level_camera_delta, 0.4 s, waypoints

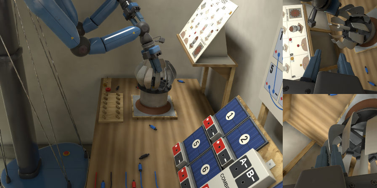R 111 613 1352, 40 89 -22, -61 44 66, 11. L 14 445 1585, 55 59 -59, -50 80 33, 38. Base. Camera 893, 2 49 87, 100 -4 0

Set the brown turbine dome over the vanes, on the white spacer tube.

R478465491497495501500 L500500500 B500500500
